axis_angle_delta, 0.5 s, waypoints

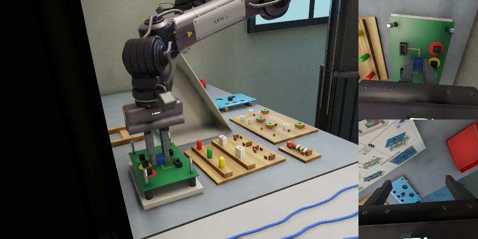R 429 -111 212, 0 0 -100, 0 -100 0, 110. L 451 456 54, -1 0 -100, 90 43 -1, 17. Base. Camera 334 938 322, 13 -93 -36, -99 -10 -9

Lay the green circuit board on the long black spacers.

right position: 0.0 0.0 0.0
left position: 0.0 0.0 0.9; rotation: -0.62 0.77 -0.13 0.1; gripper: 3.2
base: 0.0 0.0 0.0
